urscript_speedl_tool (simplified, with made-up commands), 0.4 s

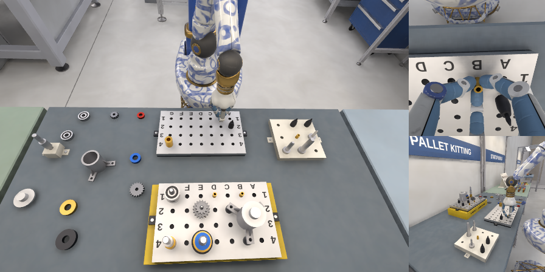R 97 620 487, 2 100 1, 87 -1 -50, 7, tips 0 -10 146, 11 6 146, -10 6 146. Base. Camera 1525, 4 85 53, 100 -5 0

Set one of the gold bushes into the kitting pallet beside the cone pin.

speedl(in_tool([-0.001, 0.000, 0.010, 0.00, 0.00, 0.00]), a=5)
rq_move(255)
set_thumb([0.000, 0.000, 0.000])
set_index([0.000, 0.000, 0.000])
set_middle([0.000, 0.000, 0.000])
set_base([0.000, 0.000, 0.000])
